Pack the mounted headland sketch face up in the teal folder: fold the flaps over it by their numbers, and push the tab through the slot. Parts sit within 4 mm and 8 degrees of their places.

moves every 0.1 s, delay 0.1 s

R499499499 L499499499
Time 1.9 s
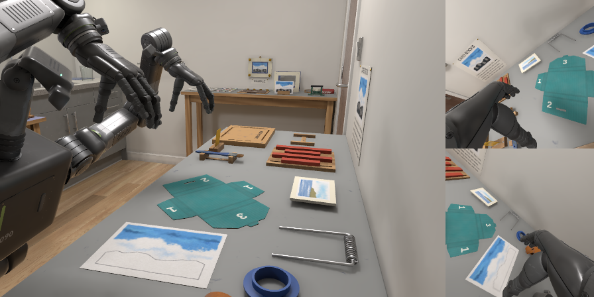C516 R454527400500600500598500480096t515488623i521606624m504606625r487607622l472604602e413508333 L474538495500600500402500520096t515512623i521394624m504394625r487393622l472396602e422548543

R498496499 L498496499
R496491500500500499500e502496502 L497490500500500499500e503496499
R495483500e502490502 L496482500e502490499
R494477500e500482502 L495476500500500499500e500482499
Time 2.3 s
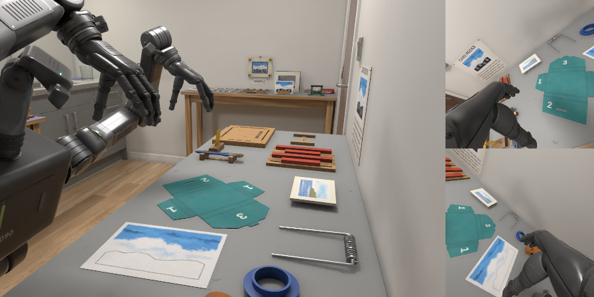C516 R454525400500600500598500480096t515488623i521606624m504606625r487607622l472604602e413508333 L474536495500600500402501520096t515512623i521394624m504394625r487393622l472396602e422548542

R496473500500500499500e497478503 L495473499e498477499
R497470500e496477504 L497470499500500499500e500475497
R499471499e496477504 L499471499e500475497
R500472499e495476503 L500472499e498474497
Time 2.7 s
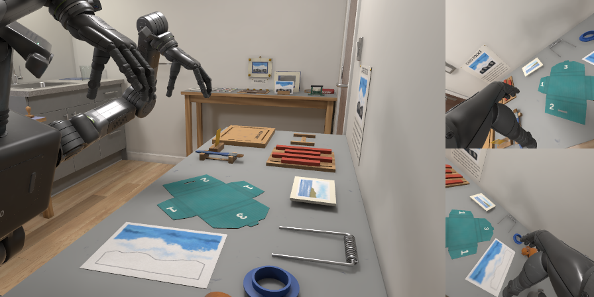C516 R452514400501600500598499480096t515488623i521606624m504606625r487607622l472604602e412499334 L472525495502600499402502520096t515512623i521394624m504394625r487393622l472396602e422539542

R500475499e494476502 L499474499e495474499
R499476499e494476502 L499475499e495474499
R499476498e494477502 L499476499e495475499
R499477498e494478502 L500477499e495477499
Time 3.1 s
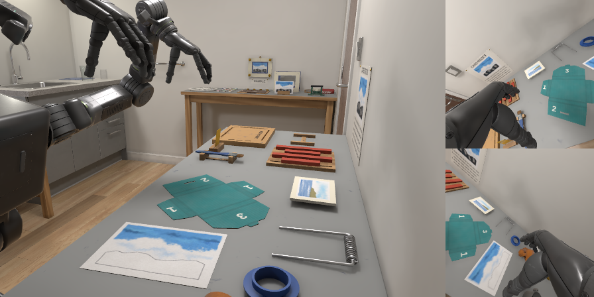C516 R452504400501600500598499480096t515488623i521606624m504606625r487607622l472604602e410490335 L473515495502600500402502520096t515512623i521394624m504394625r487393622l472396602e421529541

R500479499e494479502 L500479499e496478499
R500479499e495479502 L500478499e497479498
R500478499e495478502 L499477499e497478498
R499476499e494477503 L499475499e497476498
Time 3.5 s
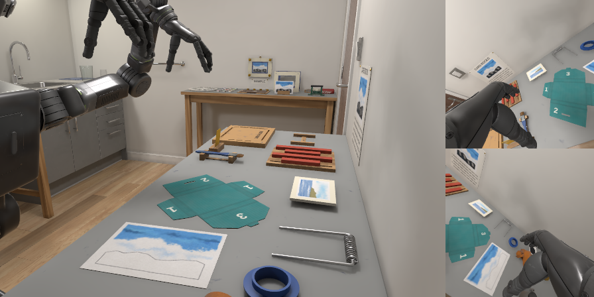C516 R453496400501600500598499480096t515488623i521606624m504606625r487607622l472604602e407481336 L473507495501600499402502520096t515512623i521394624m504394625r487393622l472396602e419520540

R499478499500500500500e495479503 L499478499e497478498
R500479499e496480503 L500479499500500501500e499479497
R501479499e496479503 L501478499e500479497
R501479498e496478502 L501478498e499479497
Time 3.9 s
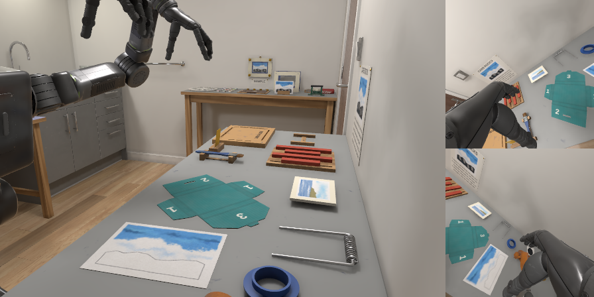C516 R453487400501600500598499480096t515488623i521606624m504606625r487607622l472604602e405473336 L473499495501600499402501520096t515512623i521394624m504394625r487393622l472396602e419511539

R500479498500500501500e496479502 L500479499e499480497
R500482498e497481501 L500483499e499484498
R500488499e499486501 L500487499501500500500e500489498
R501494499 Le502495497
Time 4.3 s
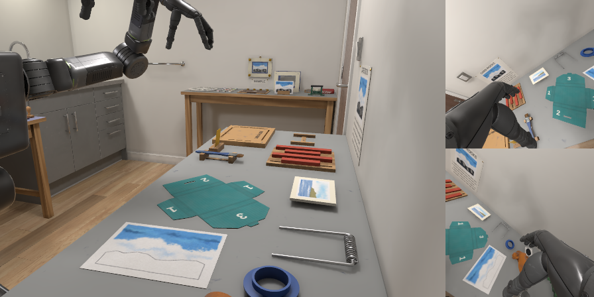C516 R454480400500600500598500480096t515488623i521606624m504606625r487607622l472604602e403465337 L474492495500600499402501520096t515512623i521394624m504394625r487393622l472396602e418504538

L500498498
hold
hold
hold
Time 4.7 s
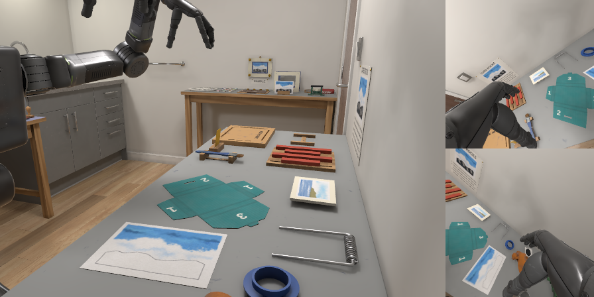C516 R454480400500600500598500480096t515488623i521606624m504606625r487607622l472604602e404463337 L475491495500600500402500520096t515512623i521394624m504394625r487393622l472396602e419503538

hold
B500501499
B499505495
B497513487
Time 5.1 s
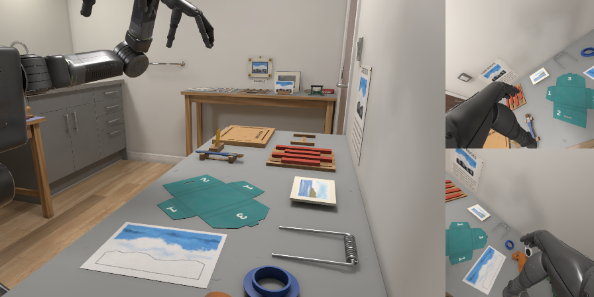C516 R454480400500600500598500480096t515488623i521606624m504606625r487607622l472604602e403463337 L474491495500600500402500520096t515512623i521394624m504394625r487393622l472396602e419503538

B496522478
R498499503 B495530470
B493538463
B492544456
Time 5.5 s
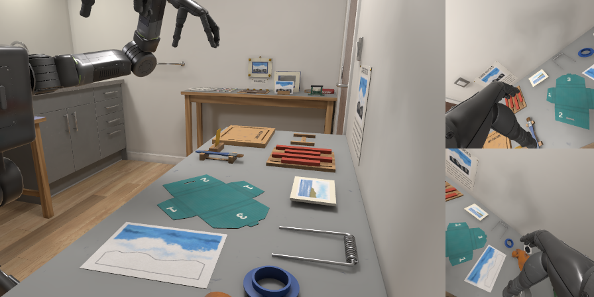C516 R452480402500600500596500473096t515488623i521606624m504606625r487607622l472604602e399463342 L479491495500600500404500527096t515512623i521394624m504394625r487393622l472396602e426503542

B492550450
B492556444
B491559441
B491561439
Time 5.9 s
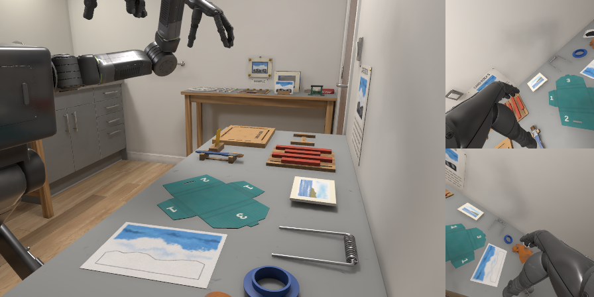C516 R450480408500600500591500459096t515488623i521606624m504606625r487607622l472604602e388463356 L490491497500600500409500541096t515512623i521394624m504394625r487393622l472396602e443503550

B491563438
B491564437
B490563437
B490561438
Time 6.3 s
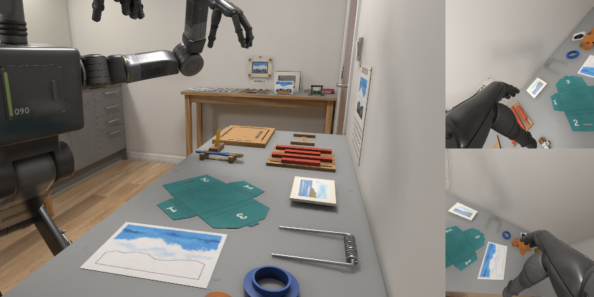C516 R448480418500600500581500442096t515488623i521606624m504606625r487607622l472604602e376463381 L505491496500600500419500558096t515512623i521394624m504394625r487393622l472396602e473503558

B491557443
L498498498500500500500 B492553448
B493548452
R499499498 B493542458
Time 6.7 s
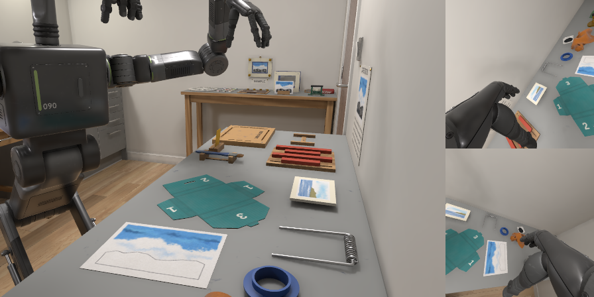C516 R448480424500600500572500431096t515488623i521606624m504606625r487607622l472604602e371463395 L515491494500600500428500569096t515512623i521394624m504394625r487393622l472396602e489503559

B494534465
B495527473
B497518481
L498498499 B498510490
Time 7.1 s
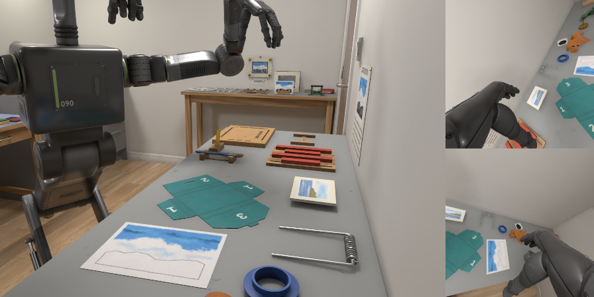C516 R448480428500600500565500424096t515488623i521606624m504606625r487607622l472604602e369463408 L522491491500600500435500576096t515512623i521394624m504394625r487393622l472396602e504502558

hold
hold
hold
hold
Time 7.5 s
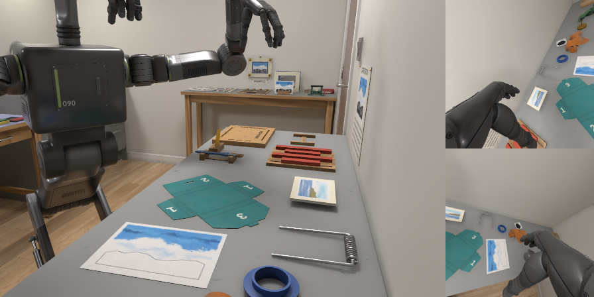C516 R448480428500600500565500424096t515488623i521606624m504606625r487607622l472604602e369463410 L523491490500600500436500576096t515512623i521394624m504394625r487393622l472396602e506502558

hold
hold
hold
hold
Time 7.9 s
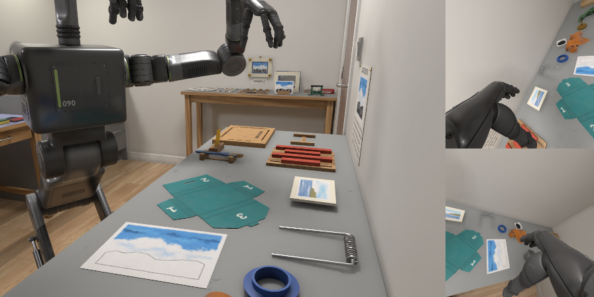C516 R448480429500600500565500424096t515488623i521606624m504606625r487607622l472604602e369463411 L523491491500600500435500576096t515512623i521394624m504394625r487393622l472396602e506503558

R498499500
R499500501501500500500
R501503504503500499500
R504507509507499498500 L499499501
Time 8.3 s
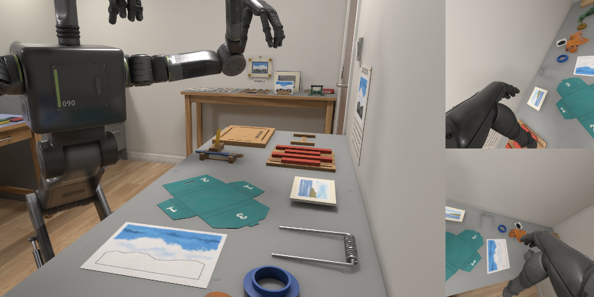C516 R448480429500600501564501424096t515488623i521606624m504606625r487607622l472604602e369463411 L523491491500600500435500576096t515512623i521394624m504394625r487393622l472396602e506503558

R507511514511498497500e502506496
R509514518516499496500e501507495
R510515523520499495500e501509494
R511517529525500495500e503513492
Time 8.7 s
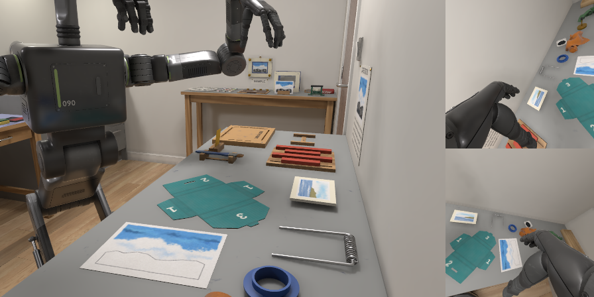C516 R453485437505598521566512426096t515488623i521606624m504606625r487607622l472604602e370466408 L523491491500600500435500576096t515512623i521394624m504394625r487393622l472396602e506503558

R512516535531501496500e505516491
R511514540535503497500e505520489
R510510544540505498500e504522488
R509505546545507500500e503523488
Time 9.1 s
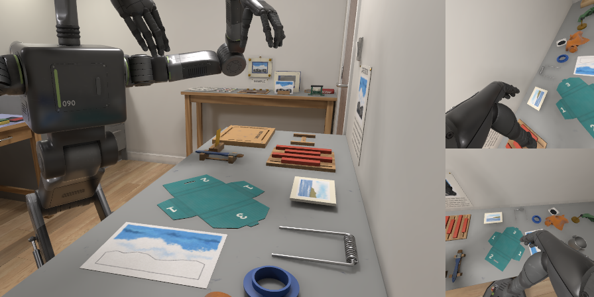C516 R457491451510583556565537434096t515488623i521606624m504606625r487607622l472604602e371471406 L523491491500600500435500576096t515512623i521394624m504394625r487393622l472396602e506503558

R508497545550510503500e503525488
R507490542555512507500e502529487
R507481536558514511500e501531487
R508475526561516516500e501532488
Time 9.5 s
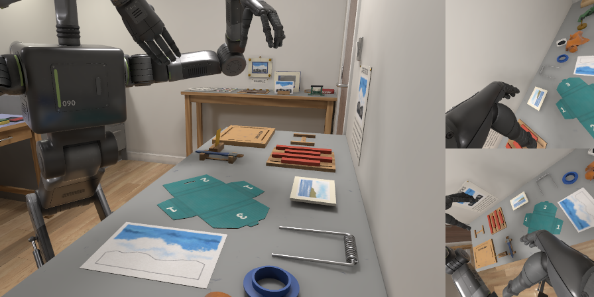C516 R461487470517530594555576465096t515488623i521606624m504606625r487607622l472604602e372481401 L523491491500600500435500576096t515512623i521394624m504394625r487393622l472396602e506503558

R511470514564517522500e501533489
R514470500567518527500e499536489
R519474485569517532500e497536490
R523482471570517537500
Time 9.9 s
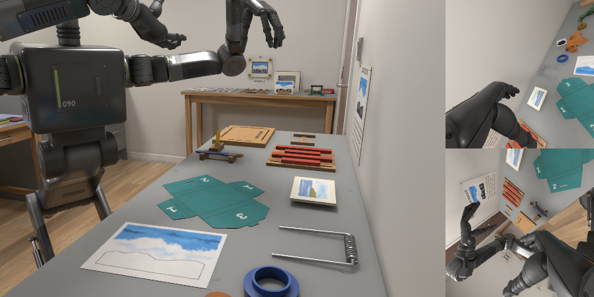C516 R468473474542459581527591533096t515488623i521606624m504606625r487607622l472604602e372493396 L523491491500600500435500576096t515512623i521394624m504394625r487393622l472396602e506503558

R527495458570516540500
R528509450570516542500
R526523448568515542500
R522534449564515541500
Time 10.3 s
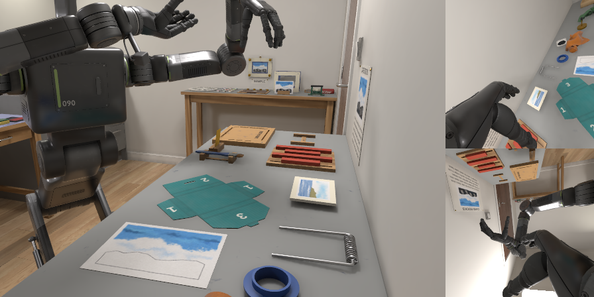C516 R480472455583446515505534594096t515488623i521606624m504606625r487607622l472604602e371507393 L523491491500600500435500576096t515512623i521394624m504394625r487393622l472396602e506503558

R515541454558516539500
R508544458553517536500
R501547463549518534500
R495551467547520532500e491504497
